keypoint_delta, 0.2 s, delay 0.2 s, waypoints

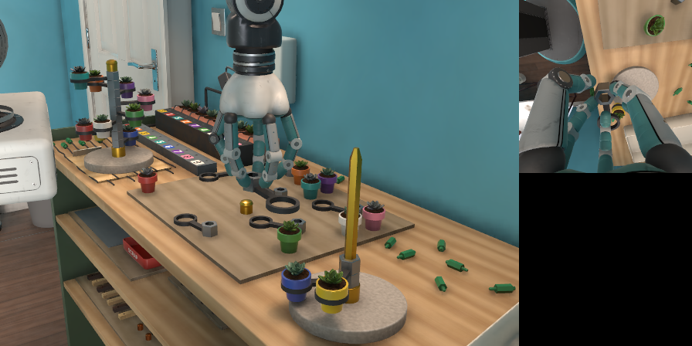R -7 290 844, 0 100 1, 89 1 -45, 54, tips 0 -35 146, 19 -3 152, 20 28 146, -20 28 147, -20 -3 151. Camera 504, 0 33 94, 100 0 0

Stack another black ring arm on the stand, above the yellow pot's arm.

R600430461505500497495500499t500501500i483502493m500500500r500500500l518502492
